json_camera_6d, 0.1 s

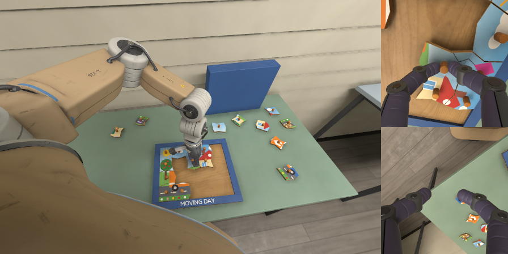R 404 164 254, 0 62 79, -85 -41 32, 33, tips 0 -25 146, 0 25 146. L 8 139 632, 0 62 79, -40 -72 56, 8, tips 0 12 146, 0 -12 146. Base. Head 31 52. Camera 628, 0 -62 -78
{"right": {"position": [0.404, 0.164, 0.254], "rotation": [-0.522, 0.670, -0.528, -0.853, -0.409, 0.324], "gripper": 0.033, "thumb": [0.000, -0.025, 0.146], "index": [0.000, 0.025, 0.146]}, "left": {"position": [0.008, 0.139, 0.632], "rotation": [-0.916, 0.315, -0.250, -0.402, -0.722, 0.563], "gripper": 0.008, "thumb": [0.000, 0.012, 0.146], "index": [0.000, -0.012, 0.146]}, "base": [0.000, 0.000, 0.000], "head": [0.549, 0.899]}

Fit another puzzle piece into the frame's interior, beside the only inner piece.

{"right": {"position": [0.404, 0.164, 0.254], "rotation": [-0.522, 0.670, -0.528, -0.853, -0.410, 0.324], "gripper": 0.034, "thumb": [0.000, -0.025, 0.146], "index": [0.000, 0.025, 0.147]}, "left": {"position": [0.008, 0.141, 0.637], "rotation": [-0.915, 0.316, -0.249, -0.402, -0.722, 0.563], "gripper": 0.000, "thumb": [0.000, 0.007, 0.144], "index": [0.000, -0.005, 0.144]}, "base": [0.000, 0.000, 0.000], "head": [0.548, 0.899]}
